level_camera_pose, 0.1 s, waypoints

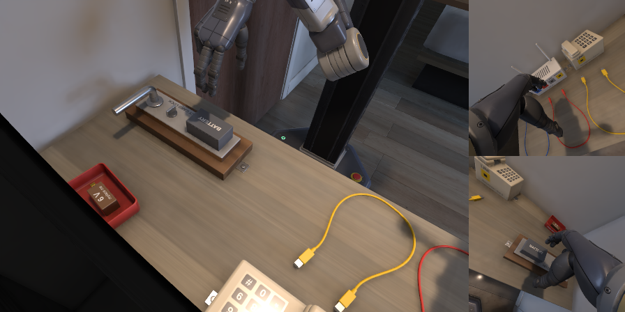R -3 360 477, 1 100 -1, -61 0 -79, 85, tips 15 -3 125, 23 97 126, 6 97 126, -10 40 66, -22 39 59. L 361 303 131, 0 100 0, 59 0 81, 96, tips 15 12 123, 21 -106 124, 4 -106 125, -13 -107 122, -28 -104 102. Base. Camera 1288, 3 79 61, 100 -4 0
R499590369501600499439500421085t500500500i500500500m500500500r500500500l500500500 L590576283500600500559500581096t500500500i500500500m500500500r500500500l500500500 B500500500

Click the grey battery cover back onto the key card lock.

done
